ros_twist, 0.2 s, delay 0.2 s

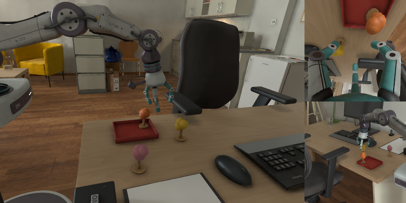R 609 -57 124, 23 -3 -97, 42 91 7, 75, tips 0 -45 124, 38 22 123, -38 22 123. Camera 397 -637 379, 28 88 -38, 96 -28 5

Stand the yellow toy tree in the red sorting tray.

twist: {linear: {x: 0.105, y: -0.102, z: -0.011}, angular: {x: 0.05, y: -0.45, z: -0.42}}
gripper: {position: 0.076}
thumb: {thumb_x: 0.000, thumb_y: 0.000, thumb_z: 0.000}
index: {index_x: 0.000, index_y: 0.000, index_z: 0.000}
middle: {middle_x: 0.000, middle_y: 0.000, middle_z: 0.000}
